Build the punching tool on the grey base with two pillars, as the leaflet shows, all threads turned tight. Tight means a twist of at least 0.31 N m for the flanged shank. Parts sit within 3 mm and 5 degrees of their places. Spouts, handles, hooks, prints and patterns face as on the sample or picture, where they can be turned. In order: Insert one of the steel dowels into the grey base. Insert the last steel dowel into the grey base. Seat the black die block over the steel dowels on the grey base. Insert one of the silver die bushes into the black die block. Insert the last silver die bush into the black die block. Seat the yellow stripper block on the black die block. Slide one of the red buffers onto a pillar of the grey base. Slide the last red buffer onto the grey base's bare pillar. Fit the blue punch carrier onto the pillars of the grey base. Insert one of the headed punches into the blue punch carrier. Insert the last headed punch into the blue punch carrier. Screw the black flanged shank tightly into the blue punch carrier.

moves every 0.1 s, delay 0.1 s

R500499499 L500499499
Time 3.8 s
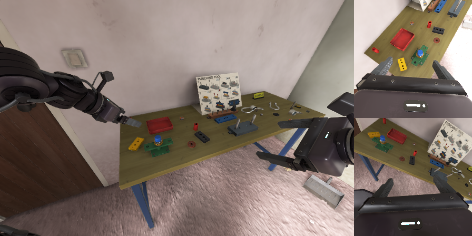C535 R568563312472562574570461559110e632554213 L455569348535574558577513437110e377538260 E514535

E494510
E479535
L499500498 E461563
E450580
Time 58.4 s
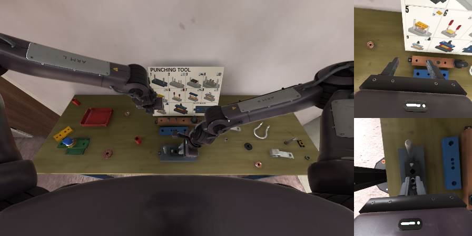C558 R506651297463593501501500600015e597550301 L472630347500591542600500500077e413525298 E500557

hold
hold
R501499499
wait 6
R499502499500499500500
R499505499
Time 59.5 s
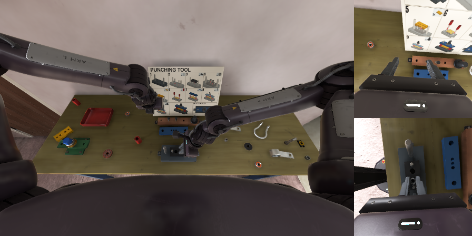C558 R506651297463593501501500600015e597549300 L472630347500591542600500500077e413525298 E500557

R500505499
R500505499
R500505499
R501505499
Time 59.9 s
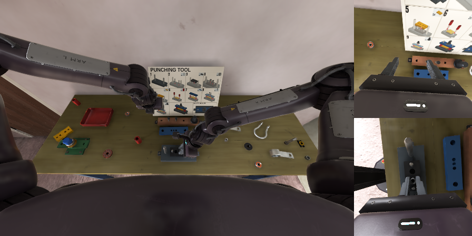C558 R506654297463593500500500600015e596551301 L472630347500591542600500500077e413525298 E500557

hold
hold
hold
R500501499
R500500499500500499510
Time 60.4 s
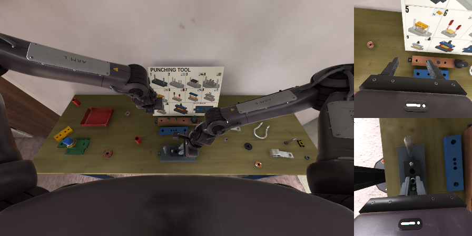C558 R506654297462593500500500600015e596551301 L472630347500591542600500500077e413525298 E500557

R500500499500500499508
hold
hold
hold
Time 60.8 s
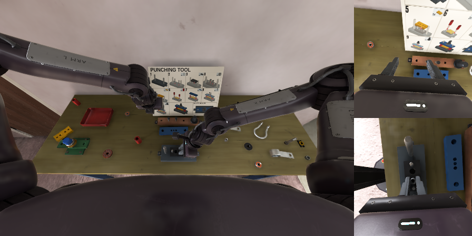C558 R506654297463593500500500600015e596551301 L472630347500591542600500499077e413525298 E500557

hold
R500498499500500499500
R500495499500500493500
R501492499500500487500
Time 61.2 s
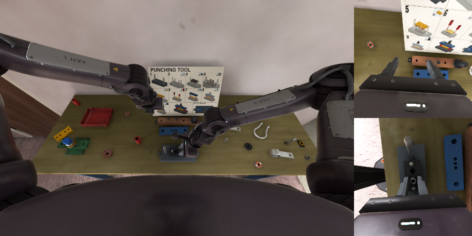C558 R506654297464593500500500600023e595551301 L472630347500591542600500499077e413525298 E500557

R500493499500500484500
R501497499500500483500
R501500499500500483500
R502500499500500484500
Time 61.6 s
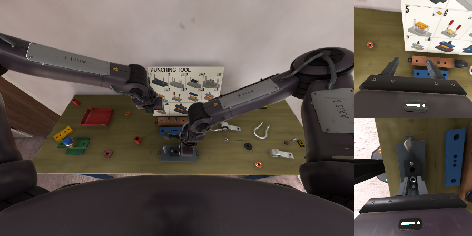C558 R507652297485599500500500600023e580546308 L472630347500591542600500500077e413525298 E500557

R502499499500500490500
hold
R501500499
R501500499500500500485
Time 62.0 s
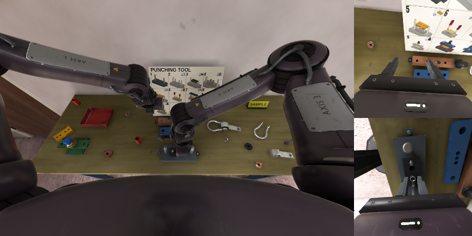C558 R507652297500600500500500600023e569545310 L472630347500591542600500500077e413525298 E500557

hold
hold
hold
R500500499
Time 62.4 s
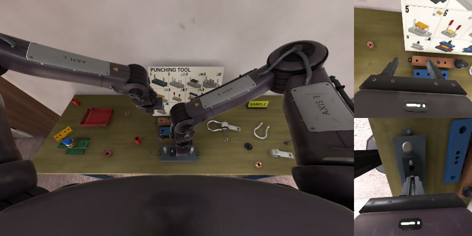C558 R507652297501600500501500600006e568545310 L472630347500591542600500499077e413525298 E500557

R501504499
R502508499
R502509499
R502512499
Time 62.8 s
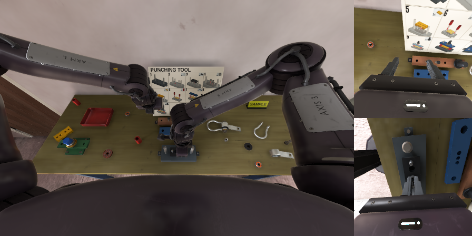C558 R507653297500600500500500600006e568545310 L472630347500591542600500500077e413525298 E500557

R502513499
R502513499
R502512499
R503511499
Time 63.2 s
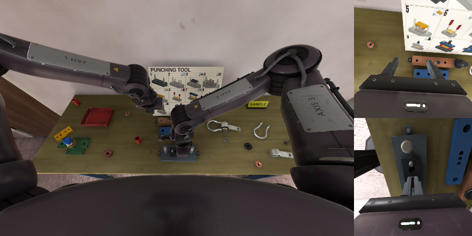C558 R507656297500600500500500600006e568547311 L472630347500591542600500500077e413525299 E500557

R503510499
hold
hold
R503497499
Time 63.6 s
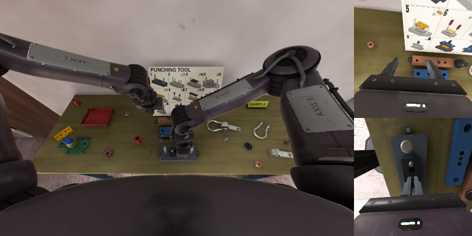C557 R507656298500600500500500600006e568547311 L472630347500591542600500500077e413525299 E500557

R503482499500501500500
R502463499501505502500e512476495
R506454500501509503531
R516459502501512505500
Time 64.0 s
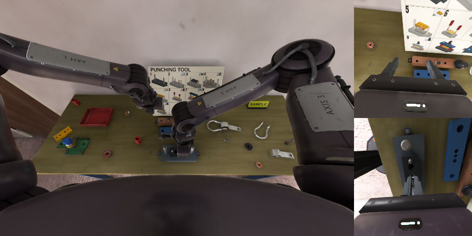C558 R508648296499600500504500600006e571542309 L472630346500591542600500499077e413525297 E500557

R528469507501515506500
R538483510501517506500
R543494512501518506500
R544501512502518506500
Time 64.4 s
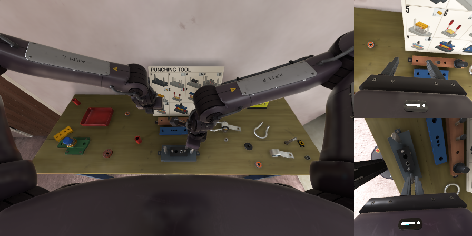C558 R519634300491600503525500597016e592535301 L472629347500591542600500499077e413525298 E500557

R544506512503517506500
R544510512503517506500e546513455
R544512512503518505500
R542514513504518505500e534522452
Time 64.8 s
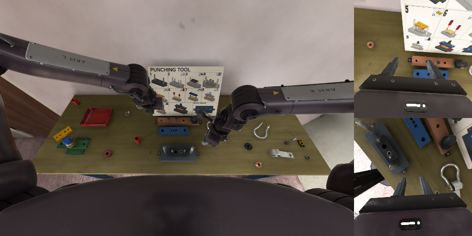C558 R538637306483598509550500587037e616540283 L471629347500591542600500499077e413525298 E500557

R542517513504518505500e529527450
R542518512505518504500
R541519512505518504500
R536520511505517504500
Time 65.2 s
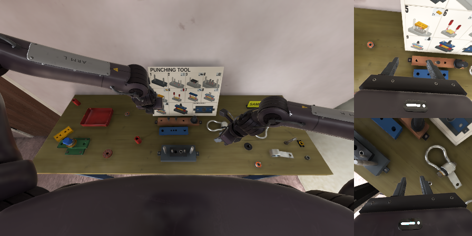C558 R557644312480596520572500570037e629550260 L471630347500591542600501499077e412525298 E500557

R532520510505515503500
R522517507504511502500
R512512503502507501500
R504506501501503500500
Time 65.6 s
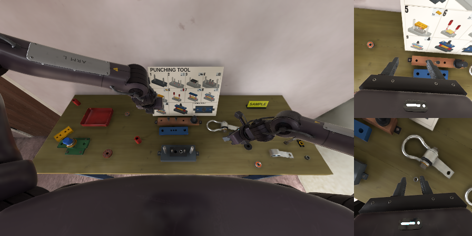C558 R571653317481593531585500552037e632554248 L471630347500591542600501499077e412525298 E500557

hold
R499499499
hold
hold
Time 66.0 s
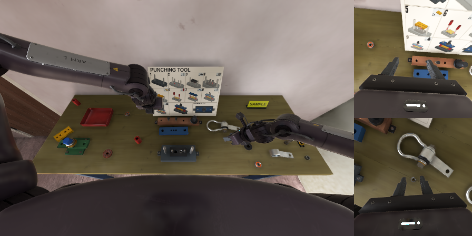C558 R572655317482593532587500550037e632554247 L471630347500591542600501500077e413525298 E500557

hold
hold
R498499499
hold
hold
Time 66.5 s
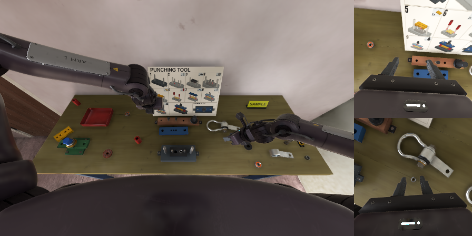C558 R572655317482593532587500550037e632554248 L471630347500591542600501499077e412525298 E500557

hold
R499506499
R499513499
R499515499e498506507
R499515499e500506507
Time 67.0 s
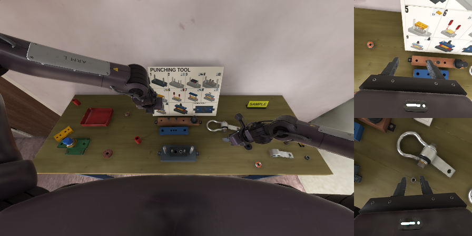C558 R572658317482593532587500550037e632554250 L471630347500591542600501500077e413525298 E500557

R499512498
R499506499501501500500
hold
R499500499500500500500
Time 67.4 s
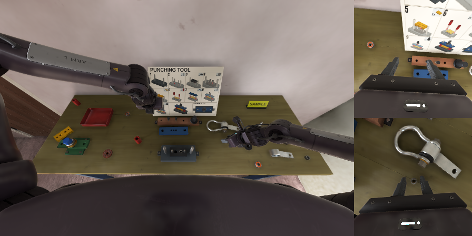C558 R572663317482593533587500549037e631556251 L471630347500591542600501499077e412525298 E500557

hold
R500499500500500500463
hold
hold
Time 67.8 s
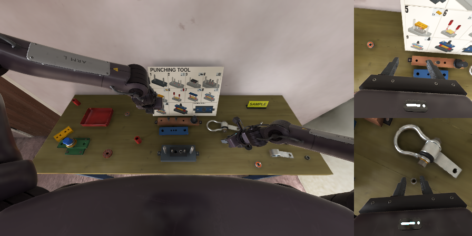C558 R572663317482593532587500549037e631556251 L471630347500591542600501500077e413525298 E500557

hold
hold
hold
hold
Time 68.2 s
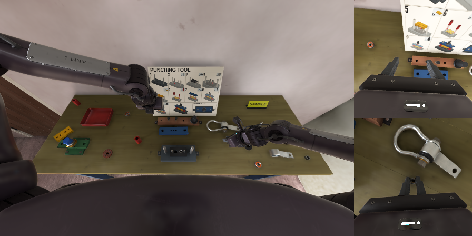C558 R572663317482593532587500549015e631556251 L471630347500591542600501500077e413525298 E500557

hold
R498486499500499500500
R496471498500496500500
R489460495500490500500
R479456493500485500500
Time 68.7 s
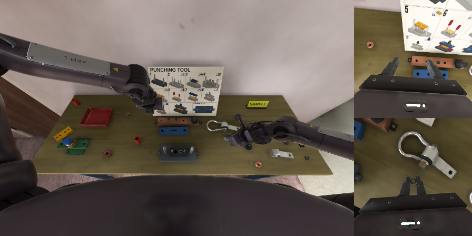C558 R571655316480593532585500553015e632555248 L471630347500591542600501499077e412525298 E500557

R467460491500482500500
R457467489500481500500
R451475487500481500500
R448482486500482500500e489491544
